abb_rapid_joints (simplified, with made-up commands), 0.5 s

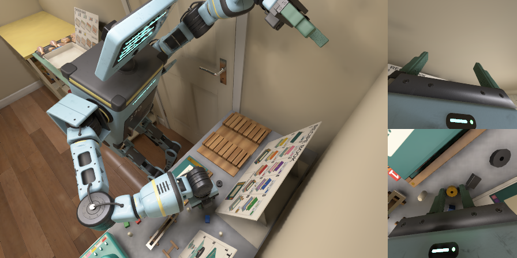R joints 108 45 -89 94 -98 84 -92, 544 -251 6, 0 0 -100, 62 79 0, 34. L joints 155 2 -92 30 113 -50 32, 734 3 587, 77 -54 -34, -32 -78 54, 110. Torso joints 376. Base. Camera 711 -472 811, -36 53 -77, 89 44 -12
T_ROB_R: MoveAbsJ [108.2,44.7,-88.6,93.9,-98.3,84.1,-92.2], v10, fine, tool0;
T_ROB_R: g_MoveTo 34.0;
T_ROB_L: MoveAbsJ [155.3,2.0,-92.1,30.1,113.3,-50.0,32.1], v10, fine, tool0;
T_ROB_L: g_MoveTo 110.0;
Set_torso [375.6];
Set_base [0.0,0.0,0.0];

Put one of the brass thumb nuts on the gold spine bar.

T_ROB_R: MoveAbsJ [108.2,44.7,-88.6,94.0,-98.3,84.1,-92.1], v10, fine, tool0;
T_ROB_R: g_MoveTo 0.0;
Set_base [-0.1,0.1,0.0];
